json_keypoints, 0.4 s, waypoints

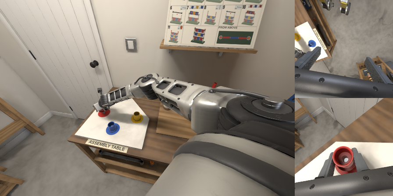R 695 -157 84, 70 7 -71, 10 -100 0, 41. L 292 177 570, 0 0 -100, 0 100 0, 110. Base. Head -43 40. Camera 102 -58 586, 56 -52 -64, -68 -73 0
{"right": {"points": [610.0, -165.6, 169.0, 691.6, -127.0, 84.2, 697.5, -187.6, 84.2]}, "left": {"points": [292.4, 177.6, 690.4, 292.2, 242.5, 570.3, 292.4, 112.5, 570.5]}, "base": [0.0, 0.0, 0.000], "head": [-0.751, 0.699]}

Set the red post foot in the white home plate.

{"right": {"points": [610.0, -165.6, 159.0, 693.5, -147.0, 74.2, 695.5, -167.6, 74.2]}, "left": {"points": [291.9, 177.5, 690.4, 291.8, 242.4, 570.3, 292.0, 112.4, 570.5]}, "head": [-0.749, 0.699]}
